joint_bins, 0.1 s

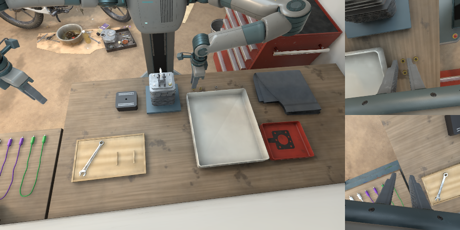R joints 126 67 -115 94 -76 97 -124, 559 -511 226, 0 0 -100, 52 85 0, 33. L joints 103 38 -110 134 -91 74 3, 433 152 53, 0 0 -100, -100 2 0, 23. Torso joints 670. Base. Camera 973 -44 813, -43 7 -90, 12 99 2

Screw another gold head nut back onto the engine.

128 128 128 128 128 128 128 66 126 127 127 128 125 127 129 46 128 128 128 128
